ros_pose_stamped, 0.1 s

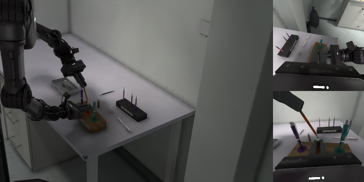R 349 96 75, 84 50 -21, 51 -86 0, 10. L 330 126 187, 43 -68 -59, -84 -54 0, 5. Base. Camera 204 -1387 998, 22 85 -48, 97 -22 6
right_pose: {position: {x: 0.3488, y: 0.0962, z: 0.0747}, orientation: {x: -0.750, y: -0.207, z: -0.606, w: 0.167}}
right_gripper: {position: 0.0095}
left_pose: {position: {x: 0.3295, y: 0.1261, z: 0.1870}, orientation: {x: 0.782, y: -0.430, z: 0.396, w: 0.217}}
left_gripper: {position: 0.0045}
base: {forward: 0.0000, left: 0.0000, turn_left: 0.000}

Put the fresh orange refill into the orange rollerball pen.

right_pose: {position: {x: 0.3488, y: 0.0967, z: 0.0746}, orientation: {x: -0.749, y: -0.207, z: -0.606, w: 0.169}}
right_gripper: {position: 0.0005}
left_pose: {position: {x: 0.3292, y: 0.1257, z: 0.1861}, orientation: {x: 0.792, y: -0.434, z: 0.376, w: 0.208}}
left_gripper: {position: 0.0000}
base: {forward: -0.0001, left: -0.0002, turn_left: 0.000}
